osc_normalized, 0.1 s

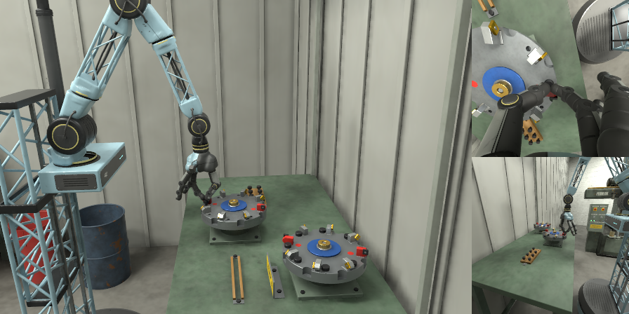R 515 16 1000, 3 0 -100, -93 36 -2, 0, tips 0 -12 176, 30 96 176, 0 10 178, -30 102 174. Base. Camera 631 -1371 1595, 0 95 -31, 100 -1 -3

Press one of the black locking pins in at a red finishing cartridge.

[0.000, 0.000, -0.017, 0.000, 0.000, 0.000, 1.00, 0.000, 0.000, 0.000, 0.000, 0.000, 0.000, 0.000, 0.000, 0.000, 0.000, 0.000, 0.000, 0.000, 0.000, 0.000]
